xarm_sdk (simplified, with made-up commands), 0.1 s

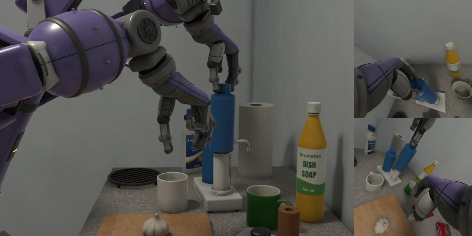R 425 -263 193, 0 0 -100, 88 47 0, 50, tips 15 14 124, 24 79 125, 6 79 125, -10 40 66. L 525 -87 282, 0 0 -100, -76 -65 0, 24, tips 15 -26 124, 24 -66 126, 7 -65 125, -10 -43 55. Base. Camera 365 -1027 371, 6 98 -17, 100 -6 -1
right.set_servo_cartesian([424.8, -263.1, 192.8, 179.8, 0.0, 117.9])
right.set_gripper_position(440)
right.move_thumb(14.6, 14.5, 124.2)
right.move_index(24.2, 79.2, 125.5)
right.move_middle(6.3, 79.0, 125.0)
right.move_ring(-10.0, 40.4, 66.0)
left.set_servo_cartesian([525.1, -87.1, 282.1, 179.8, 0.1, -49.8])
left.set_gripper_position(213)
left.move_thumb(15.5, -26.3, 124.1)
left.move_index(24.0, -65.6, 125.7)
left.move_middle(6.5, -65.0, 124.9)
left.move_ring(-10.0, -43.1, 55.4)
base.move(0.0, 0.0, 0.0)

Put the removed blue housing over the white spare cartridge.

right.set_servo_cartesian([424.8, -263.1, 192.7, 179.8, 0.0, 117.9])
right.set_gripper_position(442)
right.move_thumb(14.7, 14.6, 124.3)
right.move_index(24.2, 79.7, 125.4)
right.move_middle(5.8, 79.6, 125.0)
right.move_ring(-10.1, 40.9, 65.6)
left.set_servo_cartesian([525.1, -87.1, 244.1, 179.8, 0.1, -37.8])
left.set_gripper_position(81)
left.move_thumb(18.5, -48.3, 117.1)
left.move_index(21.8, -50.9, 120.9)
left.move_middle(6.3, -57.3, 122.1)
left.move_ring(-10.0, -42.3, 56.2)
